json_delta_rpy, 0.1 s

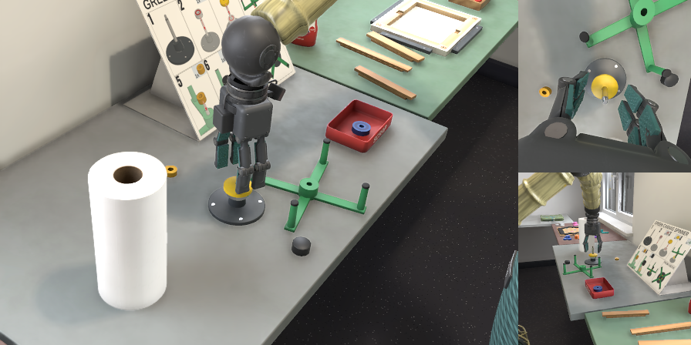R 651 -22 82, 0 0 -100, -82 58 0, 63. Camera 299 802 779, 28 -74 -62, -90 -42 9

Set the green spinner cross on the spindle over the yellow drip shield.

{"arm": {"position": {"x": -2.7, "y": -2.1, "z": 15.2}, "rotation": {"roll": 0.2, "pitch": -0.1, "yaw": -1.0}}}
